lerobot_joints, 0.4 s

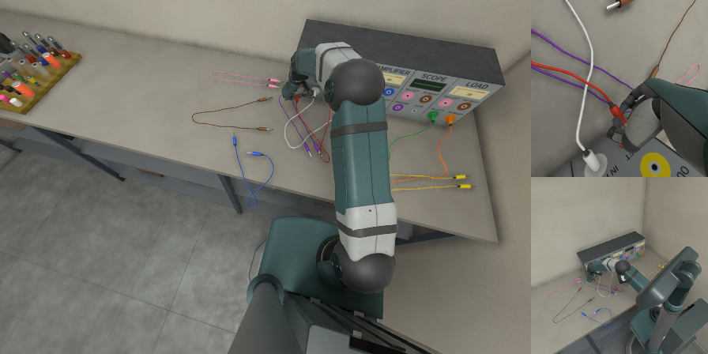R joints -23 52 72 34 -89, 698 230 898, 49 -45 -75, -9 83 -55, 2, tips 19 35 106, 18 59 108, 7 45 63. Torso joints 629. Base. Camera -2 190 1558, 40 11 -91, 26 -96 0
{"j1.pos": -22.6, "j2.pos": 52.3, "j3.pos": 71.8, "j4.pos": 34.4, "j5.pos": -88.6, "grip.pos": 2, "thumb_x.pos": 18.8, "thumb_y.pos": 35.0, "thumb_z.pos": 106.1, "index_x.pos": 18.2, "index_y.pos": 58.8, "index_z.pos": 107.6, "middle_x.pos": 6.5, "middle_y.pos": 44.8, "middle_z.pos": 63.0, "t1.pos": 629.3, "forward.pos": 0.0, "left.pos": 0.0, "turn_left.pos": 0.0}

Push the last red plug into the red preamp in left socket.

{"j1.pos": -22.6, "j2.pos": 53.4, "j3.pos": 71.0, "j4.pos": 33.8, "j5.pos": -88.5, "grip.pos": 0, "thumb_x.pos": 20.4, "thumb_y.pos": 51.0, "thumb_z.pos": 96.4, "index_x.pos": 22.2, "index_y.pos": 42.8, "index_z.pos": 97.6, "middle_x.pos": 6.5, "middle_y.pos": 44.6, "middle_z.pos": 63.2, "t1.pos": 629.3, "forward.pos": 0.0, "left.pos": 0.0, "turn_left.pos": 0.0}
